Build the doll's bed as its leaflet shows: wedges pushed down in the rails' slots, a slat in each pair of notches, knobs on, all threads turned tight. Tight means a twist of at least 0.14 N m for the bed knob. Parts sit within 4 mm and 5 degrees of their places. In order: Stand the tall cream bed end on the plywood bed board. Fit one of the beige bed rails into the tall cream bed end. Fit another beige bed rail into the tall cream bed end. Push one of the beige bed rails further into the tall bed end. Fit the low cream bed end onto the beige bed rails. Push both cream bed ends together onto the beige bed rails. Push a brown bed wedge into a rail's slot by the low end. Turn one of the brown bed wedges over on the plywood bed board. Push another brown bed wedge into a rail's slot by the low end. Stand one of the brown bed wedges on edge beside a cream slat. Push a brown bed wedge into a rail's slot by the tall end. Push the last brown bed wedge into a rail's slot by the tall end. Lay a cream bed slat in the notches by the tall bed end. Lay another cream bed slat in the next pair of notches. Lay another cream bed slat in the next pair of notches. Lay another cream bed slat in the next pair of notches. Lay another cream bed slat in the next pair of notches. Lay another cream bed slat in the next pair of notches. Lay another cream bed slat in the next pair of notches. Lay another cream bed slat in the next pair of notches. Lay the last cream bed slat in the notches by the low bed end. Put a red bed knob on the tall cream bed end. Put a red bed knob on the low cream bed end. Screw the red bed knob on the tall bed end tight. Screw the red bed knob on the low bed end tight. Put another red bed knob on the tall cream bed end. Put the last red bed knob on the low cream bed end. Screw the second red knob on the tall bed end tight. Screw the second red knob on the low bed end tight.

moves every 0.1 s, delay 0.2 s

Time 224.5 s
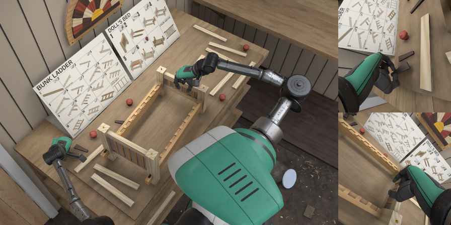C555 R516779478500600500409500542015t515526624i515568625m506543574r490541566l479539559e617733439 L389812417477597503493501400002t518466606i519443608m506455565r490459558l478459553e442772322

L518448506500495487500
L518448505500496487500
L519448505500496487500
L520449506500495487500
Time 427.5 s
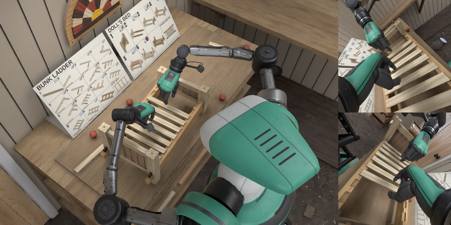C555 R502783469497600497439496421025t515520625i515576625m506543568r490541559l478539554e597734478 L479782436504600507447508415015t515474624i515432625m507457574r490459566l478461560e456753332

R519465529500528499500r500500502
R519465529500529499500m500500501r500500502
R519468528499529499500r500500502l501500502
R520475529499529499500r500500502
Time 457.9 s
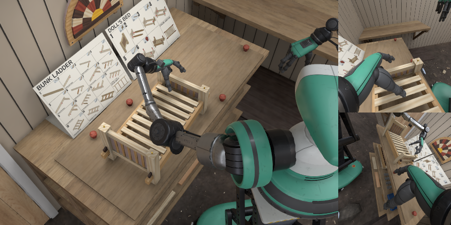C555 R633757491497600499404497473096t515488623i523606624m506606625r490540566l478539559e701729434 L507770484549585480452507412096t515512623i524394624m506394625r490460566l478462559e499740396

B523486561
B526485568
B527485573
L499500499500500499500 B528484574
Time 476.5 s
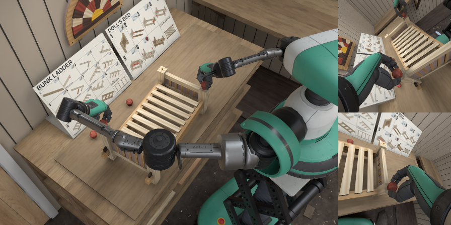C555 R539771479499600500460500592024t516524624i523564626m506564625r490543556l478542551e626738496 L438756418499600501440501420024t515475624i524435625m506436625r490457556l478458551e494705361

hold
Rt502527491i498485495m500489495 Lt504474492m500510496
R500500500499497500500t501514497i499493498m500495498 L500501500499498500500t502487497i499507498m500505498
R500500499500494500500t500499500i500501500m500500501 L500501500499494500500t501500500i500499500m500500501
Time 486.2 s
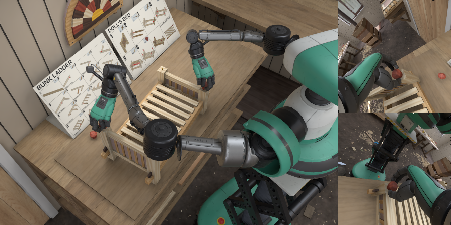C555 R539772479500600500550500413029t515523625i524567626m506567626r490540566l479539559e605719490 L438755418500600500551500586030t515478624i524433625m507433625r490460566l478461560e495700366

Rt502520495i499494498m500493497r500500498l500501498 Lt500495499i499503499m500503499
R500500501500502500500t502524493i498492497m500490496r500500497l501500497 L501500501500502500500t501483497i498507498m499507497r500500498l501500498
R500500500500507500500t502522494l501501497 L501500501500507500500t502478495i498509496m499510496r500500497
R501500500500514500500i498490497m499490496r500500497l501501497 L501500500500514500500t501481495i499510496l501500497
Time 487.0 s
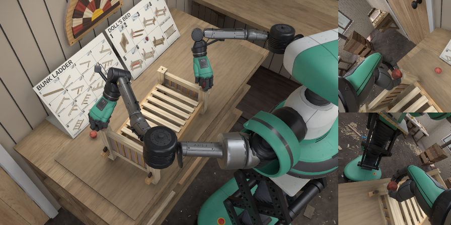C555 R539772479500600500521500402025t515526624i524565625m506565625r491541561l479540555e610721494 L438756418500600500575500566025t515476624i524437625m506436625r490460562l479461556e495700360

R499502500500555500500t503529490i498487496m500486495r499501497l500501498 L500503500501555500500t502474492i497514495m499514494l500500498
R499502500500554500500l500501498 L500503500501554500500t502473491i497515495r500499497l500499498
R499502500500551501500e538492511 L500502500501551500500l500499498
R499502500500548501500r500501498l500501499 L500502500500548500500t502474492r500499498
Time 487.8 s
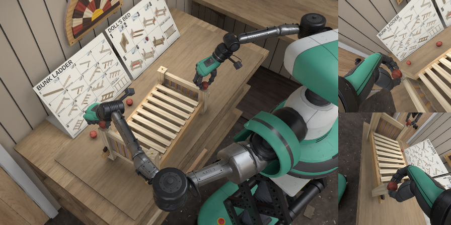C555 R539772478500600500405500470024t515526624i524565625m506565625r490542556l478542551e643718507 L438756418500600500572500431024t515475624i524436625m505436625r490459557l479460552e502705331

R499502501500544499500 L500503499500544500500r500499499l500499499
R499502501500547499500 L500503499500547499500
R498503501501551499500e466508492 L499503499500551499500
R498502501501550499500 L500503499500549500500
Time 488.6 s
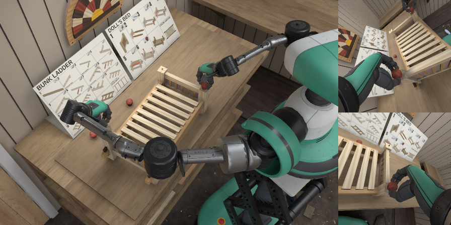C555 R539772479499600499449500586024t514526624i524565625m506565625r490542556l478542551e628723502 L438756418499600500450500413024t515475624i524436625m505436625r490458556l478458551e495705354

L500503499499503500500
hold
Rt505527491m500487495r500501500 Lt501475492r500499500
R499501501500498499500t502514497i499494499m500494498 L498502500499498499500t500488497i499507498m500507498
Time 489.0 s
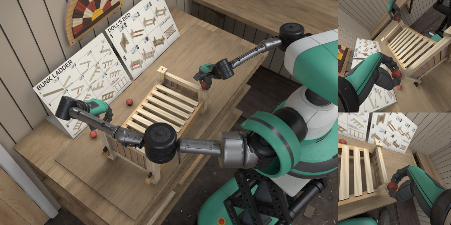C555 R539772479499600500465499594024t514526624i524565625m506565625r490542556l478542551e622724499 L438756418499600501435500424024t515475624i524437625m505436625r490458556l478458551e494706367

R498499502500494499500t499500500i500501500m500500501r500499500 L498500500499494499500t501500500i500499500m500500501r500501500
R498499502500483499500t499499500m500501500r500499500 L498500500500483499500t500501500m500499500r500501500e500495469
R498500501500470500500t499499500i500502500m500502500 L498500499500470500500t500502500i500499500m500498499
R500500500501459500500t500500499i500503500m500502499e534492513 L499500499500458500500t500502500i499499500m500498499
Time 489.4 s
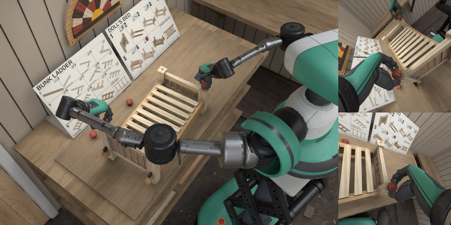C555 R539772479499600500459500591027t514523625i524565625m506565626r490542556l478542551e623724500 L438756418499600500440499420027t515477624i525435626m505435626r490458556l478458551e494706366

R501499500501451500500t500499499i500504500m500504500 L500498499501450500500t500504500i499498500m500497500
R501499501500448500500t500497499i500506500m500507500r500499502l500500502 L500498499501448499500t500504500i499493499m500493500r500502502l500501501
R501499501500450501500i500506500r500499506l501498505e530491507 L500499500501450499500t500502500i499492499m501493500r500501506l501502505
R500500501500452501500t500498500r500500505l500499503e519486505 L499499501501453500500m501495500r500501505l500502504
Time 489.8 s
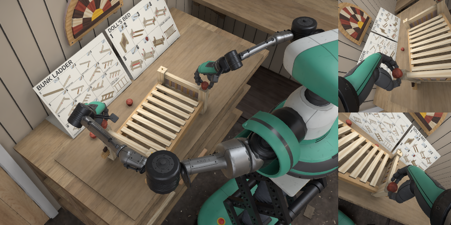C555 R538772479501600500413501550033t515521624i524569625m506569625r490541556l478542551e635721505 L438756418499600499499499400033t515479624i524431626m505432625r490458556l478458551e497704343

R500500501500454501500t500500501r500500503l501498505 L500500501501455500500i500499500l501502506
R499499500500456501500r500500502l500499504 L500500500500456500500r500500502
R500499501500456501500r500500502l501498503 L499500500500455500500r500500502l501500504
R500500501500455501500t501501500r500500502l500500502 L499500499500454500500r500500502l500500502
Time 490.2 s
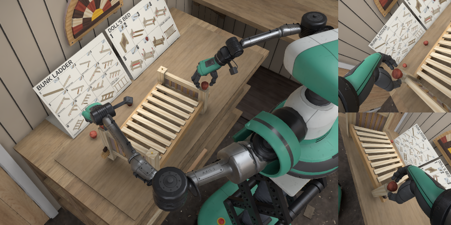C555 R539772479501600500401501483040t514519624i524574625m506574625r490541562l479540556e643717507 L438756418500600500563500422040t515481624i524425625m506426625r490460561l478461556e502705331

R500500500500453501500r500500502 L499500500499453500500r500500502l500500502
R500500500500449500500r500500502l500500501 L499500500499449500500r500500502e490490529
R500500500500446500500r500500502 L499500500499446500500r500500502
R500499500500445500500e452498483 L499499499499445500500r500500502
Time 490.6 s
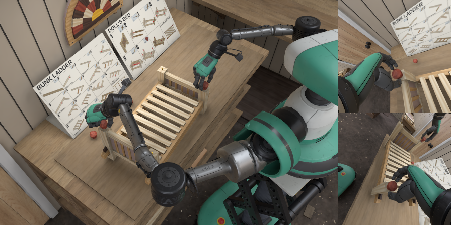C555 R539772479500600501434500425039t515520625i524574625m506574625r490541564l479539559e638720505 L438756418500600501598500479040t515481624i524426625m506426625r490460564l478461559e500704334

R501499500500445500500 L500500499499445500500
R501499500501445500500e449487475 L501499499499444499500e493493554
R501500500501450500500 L502500499499449499500
R500499501501466500500 L502499500499466499500
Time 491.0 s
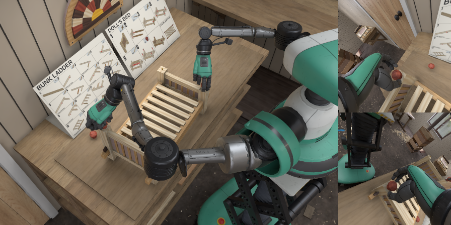C555 R539772479499600499509499400039t515520625i524574625m506574625r490541566l479539560e618721498 L437756418499600501583500556040t515481624i524426625m506426625r490460566l479461560e496700351

R501500500501482499500 L502500500499482499500
hold
R501499500501498500500 L501500499499498500500
hold
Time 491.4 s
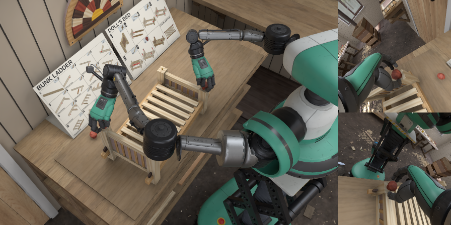C555 R539772479500600499550499413039t515520625i524574625m506574625r490541566l479539560e605718490 L437756418499600501551500586040t515481624i524426625m506426625r490460566l479461560e495700366

L500500500
hold
hold
Rt500504500i500497500m500496500 L501499500t500497500i500503500m500503500
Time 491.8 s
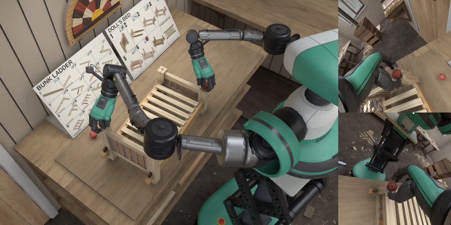C555 R539772479500600500551500414039t515520625i524574625m506574625r490541566l479539560e605718490 L437756418499600500550500586040t515481624i524426625m506426625r490460566l479461560e495700367

R501500499500501500500t500505500i500495500m500495500 L502499500500501500500t500496500i500504500m500504500
Rt500505500 Li500504500m500504500
R501500500500501500500t500505500i500496500m500495500 Lt500497500i500504500m500504500
R500500500t499500500i500496500m500495500 Lt500497500i500504500m500504500
R500500500500501500500t500499500i500496500m500495500 L500500499500501500500t500502500i500504500m500504500
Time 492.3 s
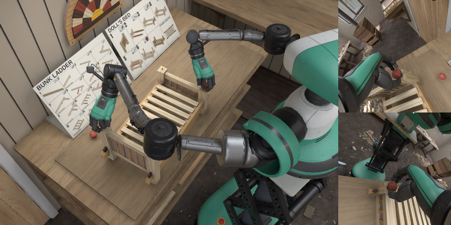C555 R539772479500600500550500413031t515523625i524570625m506569625r490541566l479539560e605718490 L438755418499600500551500586033t515478624i524429625m506430625r490460566l479461560e495700367

Ri500495500m500501500 Li500504500m500504500
Rt500507499i500499500m500498499 Li500504500m500505500
R500500500500501500500t501518496i499494498m500492497r500500498l500501498 L500500501500501500500i500504500m500505500
R500500501500502500500t502523494i498491497m500489496r500500497l501500497 L500500501500502500500t500499500i499500500m500500499
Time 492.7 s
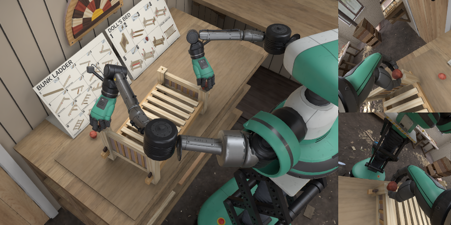C555 R539772479500600500549500413029t515523625i524566625m506567626r490541566l479539560e605718490 L438756418499600500552500585030t515479624i524434625m506434625r490460566l479461560e495700366

R500500500500507500500 L501500501500507500500t501488499i499504499m500504498r500500499l500500499
R500501500500514500500i498490497m500489496r500500497l501501497 L501500501501514500500t502478495i498509497m500509496r500500497l501500497
R500501500500527500500r500500497l501500497e522501516 L500501500501527500500t503472492i498514496m499513495e500497474
R500502500500539500500t502522494i499489497 L500502500500539500500i498514495r500500497
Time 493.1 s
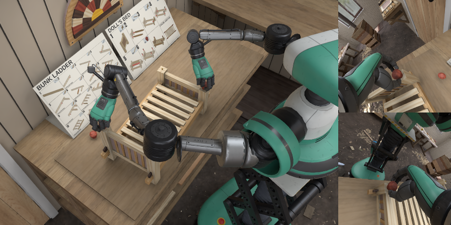C555 R539772479500600500545500411025t515526624i524566625m506566625r490540563l479539557e606718491 L438756418499600500556501583028t515478624i523435625m506435625r490460566l478461560e495700365

R500502500500548500500t502525492i498488496m499488495r500500497l500500498 L500502500500548500500t502473491i498515495m499515494r500500497l501500497
R500502500500553500500t503527491i498487496m499486495l500500498e550503523 L499502501500552499500
R499503500499555500500t504529490i498486496r499501497 L500502501500554500500r500500497
R499503500499554500500m500486495l500501498 L500503500500554500500t501473491r500500497l500500498
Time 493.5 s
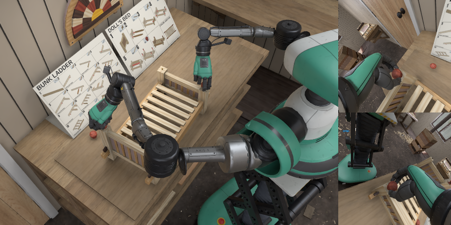C555 R539772479500600501494501400025t514526624i524565625m506566625r491540560l479539554e619720499 L438756418499600500590500543024t516475624i523436625m505437625r490460562l479461557e496700350

R499503500499551501500 L500503500501551500500
R499503500500547501500e527486507 L500503500501547500500t500474491r500499497l500499498
R499503500499544500500r500501499l500501499 L500503500500544500500
R499503500499542500500 L500503500500542499500
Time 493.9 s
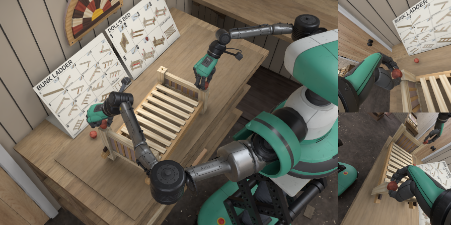C555 R539772478500600501425500434024t515526624i525565625m506565625r490541557l479540552e638718506 L438756418499600500595500467024t516475624i523436625m505437625r491460559l479461554e500704334

R499503500500541500500 L500503500500541499500r499499499l500499499
R499503500500541499500r500502499 L500503500501541500500
R499503501500543500500 L500503499500543500500
R499503501500546500500 L500503499500545499500r500499499l500499499e489497526
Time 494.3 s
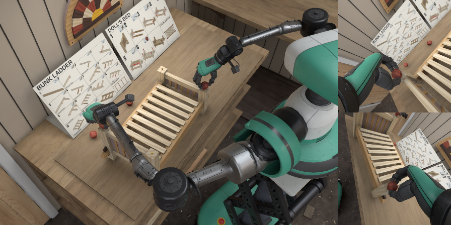C555 R539772479500600500400500491024t514526624i525564625m506565625r490542556l478541551e643713507 L438756418499600500557500418024t515475624i523436625m505437625r490459557l479460552e502705331

R499503501500550499500 L500503499500550499500
R499503501501551499500 L500503500500551499500
R499503501501546499500 L500503500500545499500
R499503501501540499500 L499503499499539500500
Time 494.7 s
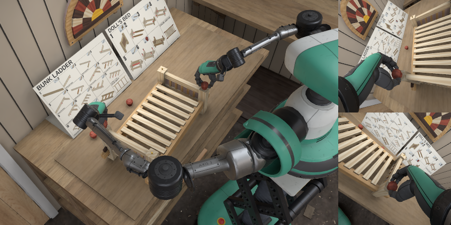C555 R539772479500600499416500555024t514526624i525564625m506565625r490543556l478541551e636715506 L438756418499600500493500400024t515475624i523436625m505437625r490458556l478458551e498704341

R499503501501532499500 L500503500499532500500
R499503501500518499500 L500503500499518499500
hold
Rt506529490
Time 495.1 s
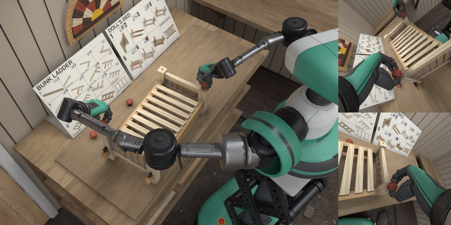C555 R539772479499600500461500592024t514526624i525564625m506565625r490543556l478541551e623719501 L438756418499600501439500421024t515475624i523436625m505437625r490458556l478458551e494706364

hold
R499502501501499500500t504518495i498492498m500492497 L499502499499498499500t500484496i499509498m500509497
R498500502501495500500t500503500i500499500m500499500e502495503 L498501499499494499500t500497500i500502500m500502500
R498498502500487499500t499499500i500501500m500501500 L498500499500486500500t500501500i500499500m500499500e498494473
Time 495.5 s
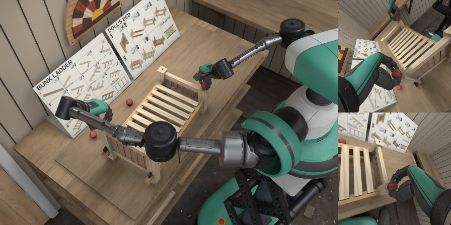C555 R539772479499600500465500594024t514526624i525564625m506565625r490543556l478541551e621720500 L438756418499600501435500424024t515475624i523436625m505437625r490458556l478458551e494706368

R498499501500473499500t499499500i500502500m500502500 L498500499500473500500t500501500i500499500m500499500
R498498500500460500500t499500499i500503500m500503500 L499499499500460499500t500502499i499498499m500498499
R500501500500451501500t500500499i500503500m500503500 L500502498500451499500t500503499i499499499m500498499
R501499500500448501500t500496499i500507500m500507500r500498502l500499501 L501499499501448500500t500505500i499494499m500492499r500501502l500501502
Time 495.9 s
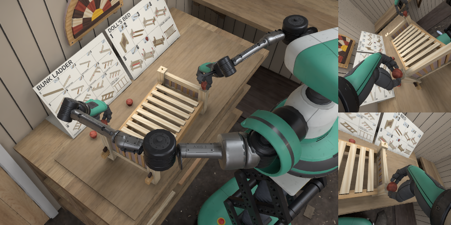C555 R538771479500600500447500585029t514521625i525565625m506566625r490543556l478541551e626716502 L438756418499600500452499412028t515477624i524433626m505435626r490458556l478458551e495704357

R501499501500451501500t500497499r500499503l500499503 L501498501501450500500t500503501i500494500m501491500r500501504l500501503
R501500501500454501500t500498500i499505500r500498506l501497504e520489506 L500499501501453500500i500495500m501494501l501503504
R500500501500456501500t501501500r500499504l501499506e510491504 L499500501501456500500i500498501r500501506l501501505e508500482
R499499501500458501500r500497504l500500504 L499500500501459500500
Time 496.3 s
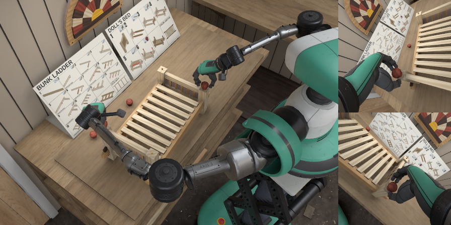C555 R538772479501600500404501529038t514519624i525572625m506572625r490542557l478541552e640714506 L438756418499600499522499402038t514481624i523427625m505428625r490459558l478459552e500704335

R499496501500459502500r500498503l500500503 L499496500501459500500i500501500r500501504l500500503
R501500500500458501500r500499503l500500502 L500501499500458499500
R501500500500457501500e481509496 L500500500500456500500r500500502l500500502
R500500500500453500500l501500501 L499499500499453500500
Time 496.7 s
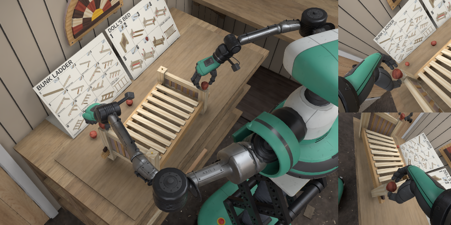C555 R538772479500600500406500467039t515519624i524574625m506574625r490539563l478539558e642713507 L438756418500600500575500434040t514481624i523425626m506426626r490460564l479460557e502704330

R500500500500449500500r500501501e463508490 L499500500499448500500
R500500499500446500500r500501501 L499501500499445500500r500500501
R500499500500445501500 L500500500499445499500e489489548
R501500500500444500500r500500501 L500499499499445499500
